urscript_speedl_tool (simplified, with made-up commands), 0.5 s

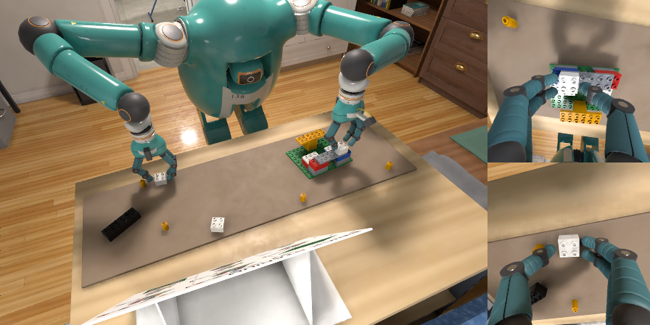R -279 622 594, 1 100 0, 97 -1 22, 39, tips 0 -29 145, 12 27 146, -12 28 146. L 252 563 643, 4 100 1, -89 4 -45, 32, tips 0 25 145, 12 -25 147, -12 -25 146. Base. Camera 1436, -3 70 71, 100 5 0

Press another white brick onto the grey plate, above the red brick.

right: speedl(in_tool([0.000, 0.000, 0.000, 0.00, 0.00, 0.00]), a=5)
right: rq_move(174)
right: set_thumb([0.000, 0.000, 0.000])
right: set_index([0.000, 0.000, 0.000])
right: set_middle([0.000, 0.000, 0.000])
left: speedl(in_tool([0.000, -0.001, -0.032, 0.00, 0.00, 0.00]), a=5)
left: rq_move(171)
left: set_thumb([0.000, 0.005, 0.002])
left: set_index([0.000, -0.004, 0.000])
left: set_middle([0.000, -0.003, 0.000])
set_base([0.000, 0.000, 0.000])
